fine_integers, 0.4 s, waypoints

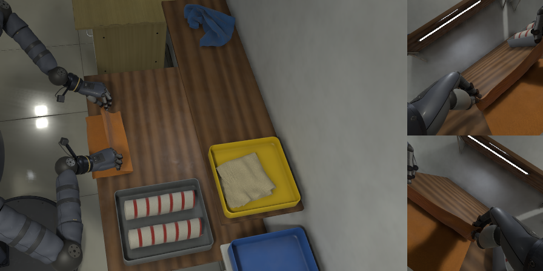R 480 6 940, 36 20 -91, 90 19 39, 0, tips 14 47 121, 21 55 125, 4 55 125, -13 51 121, -27 52 109. L 483 258 940, 36 -20 -91, -90 20 -39, 0, tips 11 -45 124, 22 -50 125, 5 -52 127, -12 -47 121, -27 -49 110. Base. Camera 442 -819 2424, 23 50 -84, 96 -24 12
47991,602,94048,18181,22936,5754,0,1427,4688,12094,2114,5541,12524,426,5524,12500,-1292,5063,12139,-2739,5219,10942,48293,25832,93957,-17989,23058,-5783,0,1123,-4471,12407,2158,-4977,12547,464,-5205,12689,-1212,-4658,12108,-2717,-4920,10953,0,0,0

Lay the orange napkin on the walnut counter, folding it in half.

44348,622,91427,17272,21709,7267,0,1817,6475,11186,1995,4116,11881,478,4802,12168,-1293,5057,12140,-2745,5213,10942,44625,25900,91281,-17131,21795,-7382,0,1861,-7262,11049,1891,-3336,11812,448,-4140,12140,-1212,-4652,12108,-2723,-4914,10953,10,0,1
